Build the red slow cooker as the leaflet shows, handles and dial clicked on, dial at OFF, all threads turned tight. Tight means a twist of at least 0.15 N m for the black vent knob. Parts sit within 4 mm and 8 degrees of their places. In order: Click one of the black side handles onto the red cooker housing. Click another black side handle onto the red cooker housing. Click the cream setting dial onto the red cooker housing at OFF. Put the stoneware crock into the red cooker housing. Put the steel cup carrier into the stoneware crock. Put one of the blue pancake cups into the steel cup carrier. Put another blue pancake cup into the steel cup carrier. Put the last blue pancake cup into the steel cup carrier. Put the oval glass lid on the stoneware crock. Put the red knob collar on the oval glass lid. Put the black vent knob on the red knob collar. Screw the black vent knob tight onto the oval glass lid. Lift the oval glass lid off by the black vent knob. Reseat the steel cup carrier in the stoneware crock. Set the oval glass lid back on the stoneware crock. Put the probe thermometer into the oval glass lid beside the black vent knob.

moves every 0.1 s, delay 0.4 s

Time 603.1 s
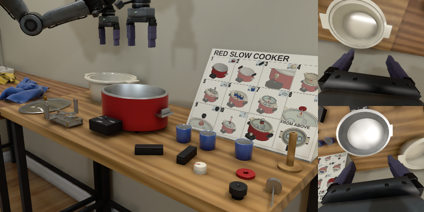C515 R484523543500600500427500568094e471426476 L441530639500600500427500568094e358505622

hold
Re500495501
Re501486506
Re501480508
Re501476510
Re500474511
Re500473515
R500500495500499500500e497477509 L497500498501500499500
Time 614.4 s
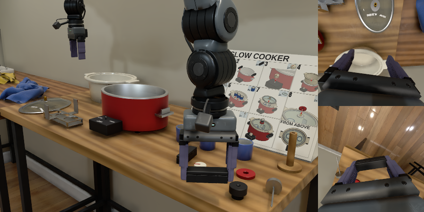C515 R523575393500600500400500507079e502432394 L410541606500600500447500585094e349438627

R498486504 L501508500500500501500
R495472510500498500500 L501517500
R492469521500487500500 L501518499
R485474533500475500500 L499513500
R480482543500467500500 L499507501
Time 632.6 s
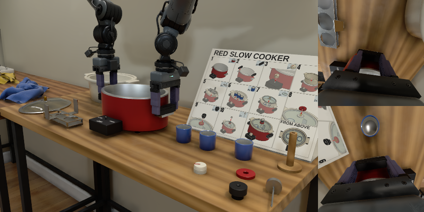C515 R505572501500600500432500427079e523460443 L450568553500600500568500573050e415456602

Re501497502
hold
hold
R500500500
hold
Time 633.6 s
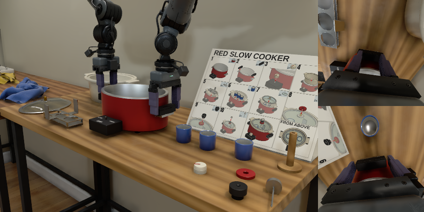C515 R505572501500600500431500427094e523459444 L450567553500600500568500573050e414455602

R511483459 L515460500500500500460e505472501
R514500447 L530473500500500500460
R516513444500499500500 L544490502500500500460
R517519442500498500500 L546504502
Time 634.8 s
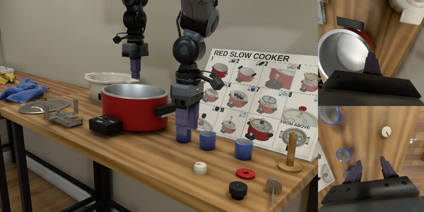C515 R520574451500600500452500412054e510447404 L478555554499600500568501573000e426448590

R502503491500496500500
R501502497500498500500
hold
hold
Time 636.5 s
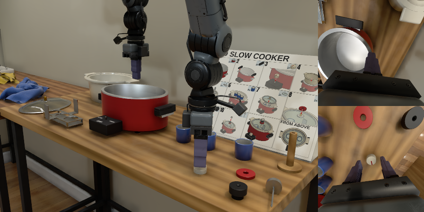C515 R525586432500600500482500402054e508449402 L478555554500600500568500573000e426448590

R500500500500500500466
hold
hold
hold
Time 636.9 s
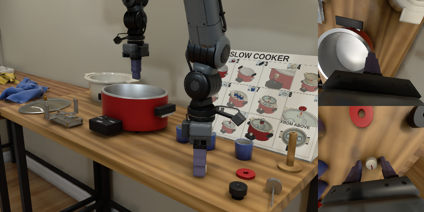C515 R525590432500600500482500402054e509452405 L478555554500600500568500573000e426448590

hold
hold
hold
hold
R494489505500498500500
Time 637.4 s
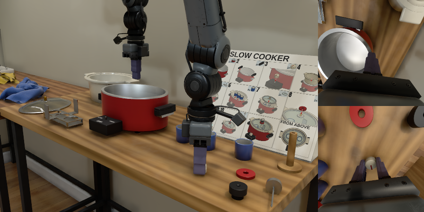C515 R525590432500600500482500402031e509452405 L478555554500600500568500573000e426448590

R486478513500494500500
R474474524500490500500
R463475533500486501500
R458475537500484501500
R458475538500484500500
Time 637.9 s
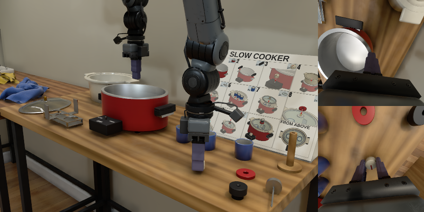C515 R523587433500600500485500401031e509450403 L478555554500600500568500573000e426448590

R458475537500484500500
R458476538500484501500e512504515
R458476538500484501500
R459475538500484500500
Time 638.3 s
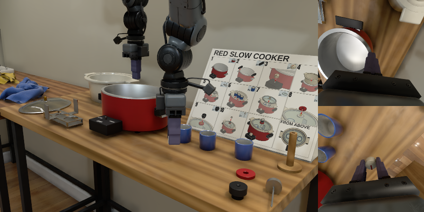C515 R507575448500600500506500400031e507447400 L478555554500600500568500573000e426448590

R457475537500484500500
R458475537500484500500
R458475538500484500500e524519573
R458476537499483501500e520517589
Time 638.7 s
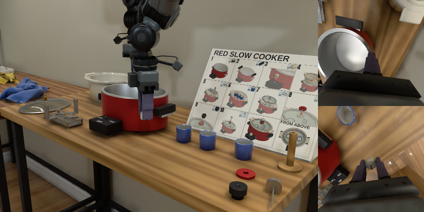C515 R488564465500600500531500405031e511449406 L478555554500600500568500573000e426448590

R459476537499483501500e510513599
R460479536499485500500e497516597
R465495530500487500500e488514579 L500500500
R473514522500491500500e486507558
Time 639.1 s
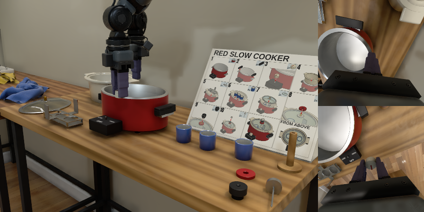C515 R469552481500600501554501416031e521457430 L478555554500600500568500573000e426448590

R486525512500495500500e491500534
R496527504e497498513
R501519500e500500501
R500510499e500503497
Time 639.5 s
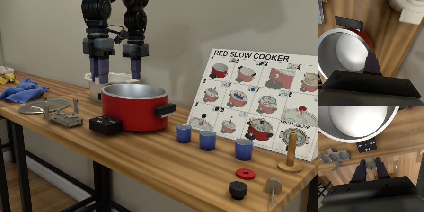C515 R452548495500600500571500430031e521463470 L478555554500600500568500573000e426448590

R500504500e500502498
hold
hold
hold
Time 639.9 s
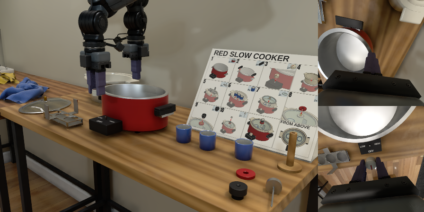C515 R450557497500600500573500432031e518463480 L478555554500600500568500573000e426448590

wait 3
R504512504 L500506500
R508524508 L500512500
R509530509 L499512499
R509530509500501500500 L500508499
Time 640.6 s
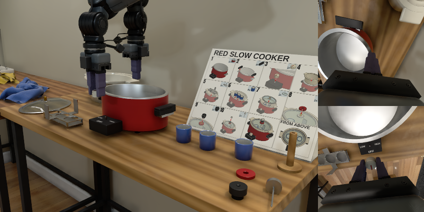C515 R450558497500600500573500432031e518464479 L478555554500600500568500573000e426448590

R508525507 L500504500
R505518505
R502513503501500500500
R500510501
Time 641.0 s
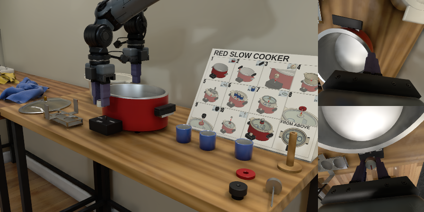C515 R454568501500600500573500431031e518468476 L478559554500600500568501573000e426451589

R501505500
R500501500
R500500500
hold
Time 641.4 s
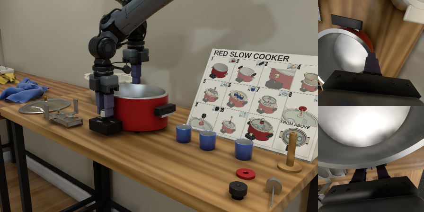C515 R455576503500600500572500431031e516472474 L478560554500600500568500573000e426451589

hold
R500502500
R500504500 L500501500
R499506500 L500502500
R499506499 L500503500
R500506499 L499505500
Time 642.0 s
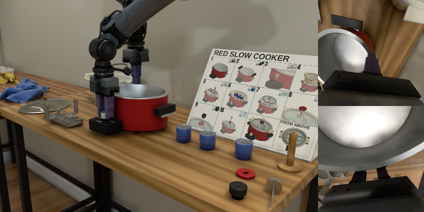C515 R456577503500600500572500431031e516472474 L478560554500600500568500573000e426451589

R500508499 L499506500
R500510498
R500511498 L499507500
hold
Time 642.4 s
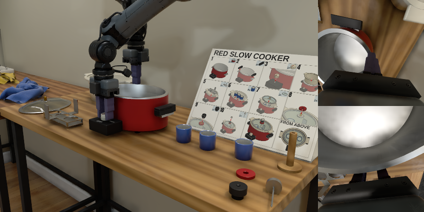C515 R456579503500600501572500431031e516473474 L478560554500600500568500573000e426451589

hold
R500506499e499501503 L499505500
R500503500 L499504500
R500500500 L500502500
R500498500 L500501500
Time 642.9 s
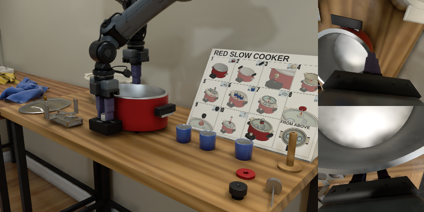C515 R456579503500600501572501431031e516473473 L478560554500600500568500573000e426451589

hold
hold
hold
R500500500
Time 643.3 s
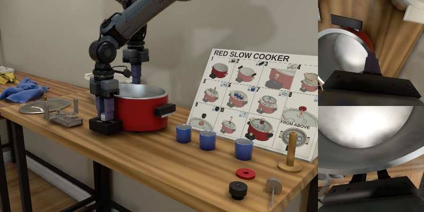C515 R456579503500600500572500431031e516473474 L478560554500600500568500573000e426452589

hold
hold
hold
R500500500500500500512
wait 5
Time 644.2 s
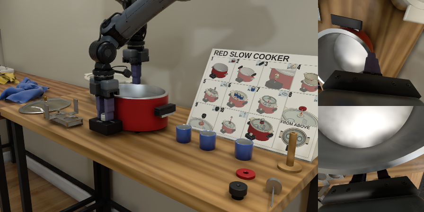C515 R456579503500600500572500431031e516473474 L478560554500600500568500573000e426451589

hold
hold
R500500499
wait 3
R500484500 L495492507500499500540
R500466501 L488484516500499500540
R501452503 L479488531501500500540
R501446506499502500540e508469514 L469498542500500500540
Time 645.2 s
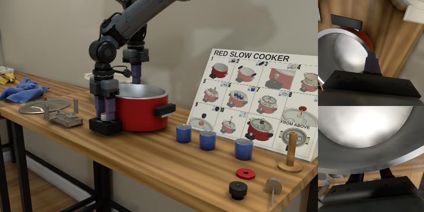C515 R456579502500600500572500431043e516473474 L478560554500600500568500573000e426451589

R504457523499512500540e504471522 L465501548500499500540
R508473543500522500540e498472530 L464501550500499500540
R511489555499527500538e494477534 L465501549500500500540
R512499560499530500500e489491531 L465502549500500500540
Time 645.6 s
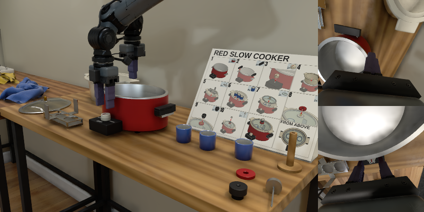C515 R456565503500600501572501431043e519466475 L473555561500600500568500574000e421448597

R512504561500531500500e487501527 L464502548500499500535
R511505561500530500500e485504527 L464501549
R512504561500530500500e482505528 L465501548e457498518
R512504561500530500500 L465501549e455501516
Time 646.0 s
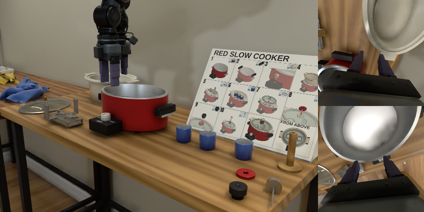C515 R459552519500600500550500413077e518454487 L457556583500600500567499574051e404444613

R512505560500530500500 L465502549500499501500
R512504560501530499500 L465502549e457505509
R513503560501530499500 L467501548e459503506
R512505557500529500500 L466502545500499500500e468499504
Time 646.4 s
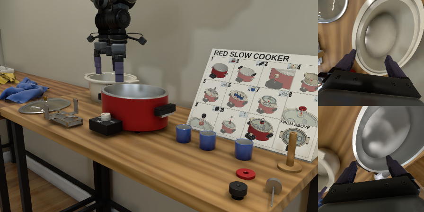C515 R464554546499600499504499400086e511455499 L441556605500600500567499575086e385442623

R510504546500523500500 L474501536e477496502
R507503533501516499500 L482501525
R506502520501509499500 L491500514
R504501510500505499500 L494501507
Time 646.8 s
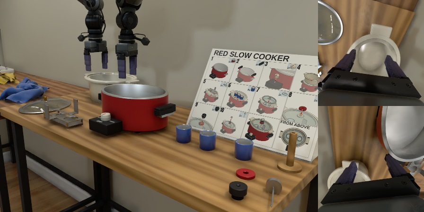C515 R469556573499600500458499409086e499458513 L425557626500600500566500575086e366443627

hold
R500500501 L500500500
hold
hold
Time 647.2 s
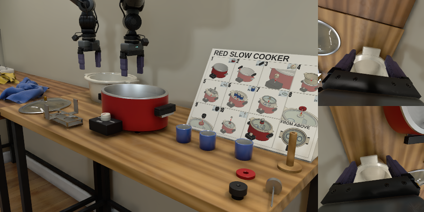C515 R472557589499600500436499423086e485460523 L416557638500600500565500576086e359442627

hold
hold
R501510500501500500500 L501510500
R501521500 L501520500
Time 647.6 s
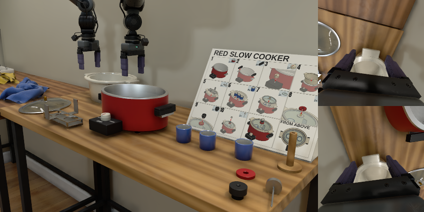C515 R472557590500600499434499424086e484460524 L416557639500600500565500576086e359442627

R501525499 L500524499e505520498
R500523501 L500522500
R500518500 L500518500
R500513500 L500512500
R500507500 L500506500
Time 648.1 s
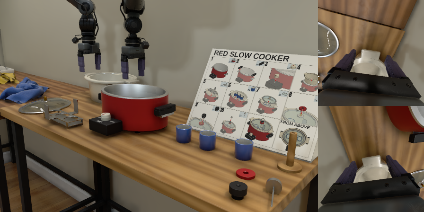C515 R473562590500600500435500424086e483462524 L416562639500600500566500576086e360445627

hold
hold
R501499500500500499460 L500500500500500500460
L500500500
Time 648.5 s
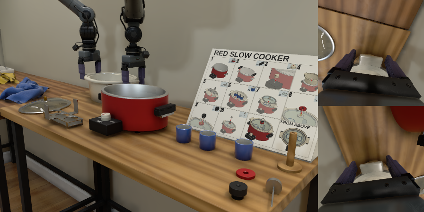C515 R473570590500600500435500424086e478467525 L416570639500600500565500576086e362451626

hold
hold
hold
hold
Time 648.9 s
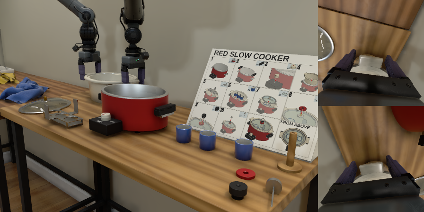C515 R473570590500600500435500424086e477467525 L416570639500600500565500576086e362451626

hold
hold
hold
hold
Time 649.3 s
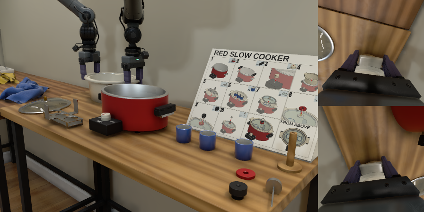C515 R473570590500600500435500424060e477467525 L416570639500600500565500576063e362451626

R500489500 L500489500
R500476499 L501475500
R503461499 L504461500
R504454495500500500500 L505454496
R505451488e532473487 L506452489
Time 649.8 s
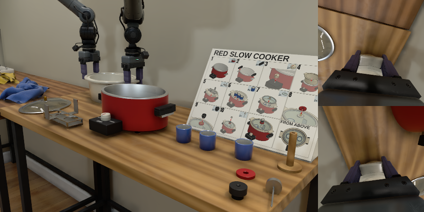C515 R473570590500600500435500424060e477467525 L416570639500600500565500576060e362451626

R507454482e533466484 L508454483500500500500
R510460475e534460480 L512460476
R512466469500501500500e532458478 L514467470500501500500
R514474462 L515475464
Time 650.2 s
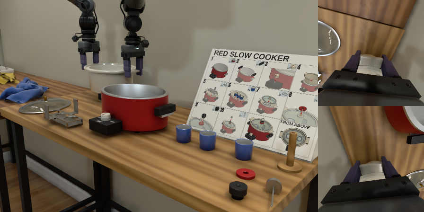C515 R473556588500600500434500425060e487460522 L417556637500600500566500575060e357444627

R515481460e529471468 L516481460
R516488457e527477466 L517488458
R516491456e526487462 L517492457e524496499
R516495456500500501500e523493460 L517496457e528497497
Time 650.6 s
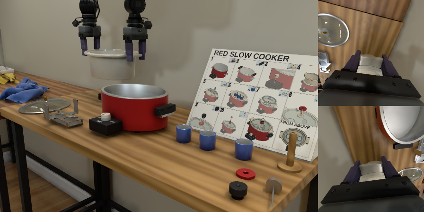C515 R477539577501600500434501425060e502444514 L421539627500600500566500575060e356436628

R516498456 L517498457e530500496
R517498456500500500500 L518498457500500499500e531503494
R517498456 L518498457e532503493
R517498456 L518499457499501499500
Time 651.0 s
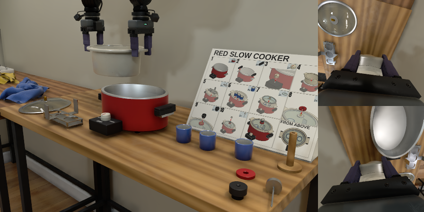C515 R484533558501600501433501426060e514435498 L428533608499600500567500574060e365434627

R517498456499501501500 L518498457
R517499456 L517499456
R517498455e505500473 L517499456e541491480
R517498456e502497450 L518498458e539488477
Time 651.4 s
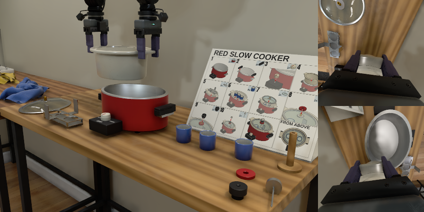C515 R491533538500600501433501426060e523434479 L436533588499600501567500574060e380435624

R517498460e499500450 L518497462500501499500
R513498466 L514498467
R509498475 L510498476
R506499485 L507498486e513490489
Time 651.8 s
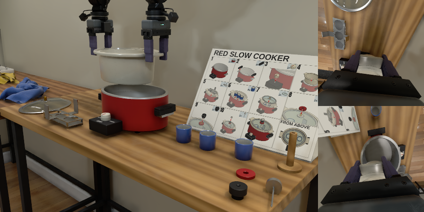C515 R498533518500600500433500426060e527433458 L443534569499600500567501574060e397436617

R504498492 L504498492e508485493
R502497497
R501498499 L501498500
R501498500500500500500
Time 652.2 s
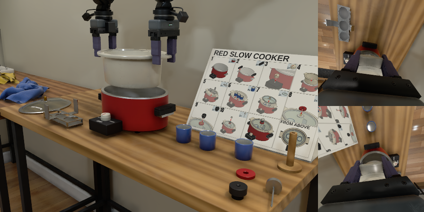C515 R504533503500600501432501427060e526434440 L449533554499600500568500573060e410436608

R501498500
hold
hold
hold
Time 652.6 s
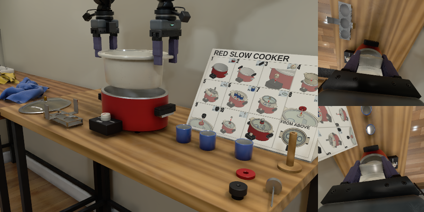C515 R505533501500600501432500427060e525434437 L450533552499600500568501573060e413432606

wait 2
L501498501
hold
L501497501
hold
R501500500 L501499501
R501509500 L501509501
R501520499 L501520500
R500527499 L500527500
R500529499 L500529500
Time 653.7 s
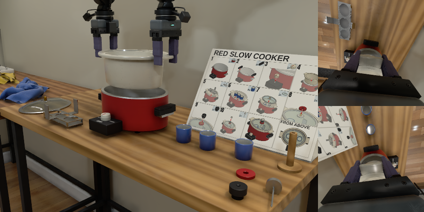C515 R505533501500600501432501427060e525434437 L450533552500600500568500573060e413432606

R501530500e501511511 L501529501
R501530500 L501529501
R501528500 L501528501e503519494
R500526499 L500525500e503516494
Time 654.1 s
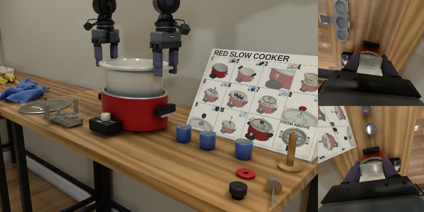C515 R505544501500600501432501427060e525438439 L450544552500600500568500573060e414438605

R501519499 L501519500e503510495
R501512500 L501512501
R501506500 L501506501
R500503500 L500503501
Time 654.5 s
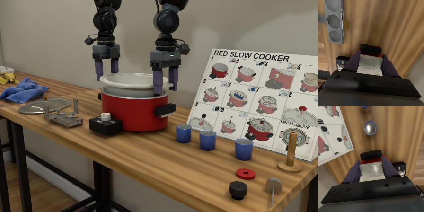C515 R505557501500600501432501427060e526444443 L451558552500600500568500573060e415448603

R501501500
hold
hold
hold
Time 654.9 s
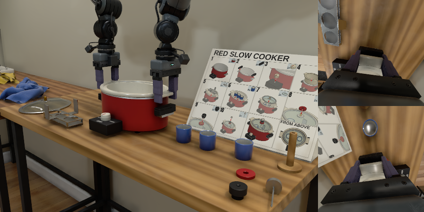C515 R505563501500600501432501427060e526448445 L451563552500600500568500573060e415452602

R500501499499500500514 L501501501500500500514
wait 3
L499501499
L499500499
hold
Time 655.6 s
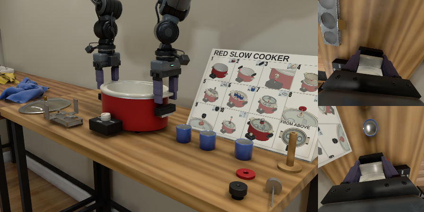C515 R505564501500600501432501427060e526448445 L451564552500600500568500573060e415452602

hold
hold
hold
hold
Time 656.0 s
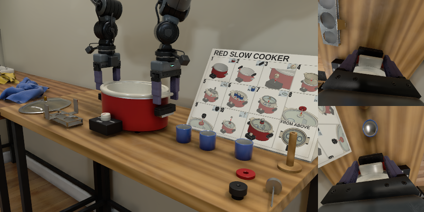C515 R505564501500600500432500427074e526448446 L451564552500600500568500573074e415452602

L500499499
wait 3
R500487500 L500486500
R502473499500500500497 L497472499500500500512
R510470491 L487468497
R518477480 L472474493500501500500
